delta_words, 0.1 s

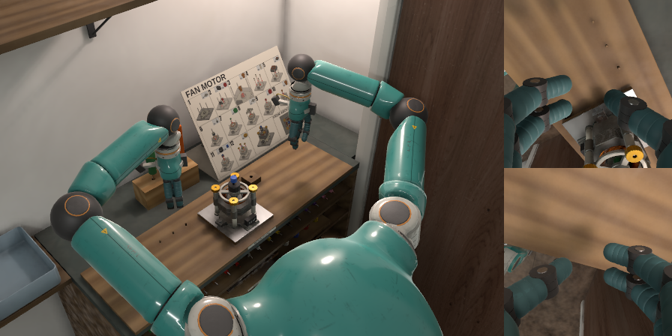R 125 873 1175, 1 100 0, 41 -1 91, 26, tips 0 -22 145, 12 21 146, -12 21 146. L -204 873 934, 0 100 0, -18 0 98, 26, tips 0 22 146, 12 -21 146, -12 -21 146. Base. Camera 1046, -1 64 77, 100 1 0

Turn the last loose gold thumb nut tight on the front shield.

done
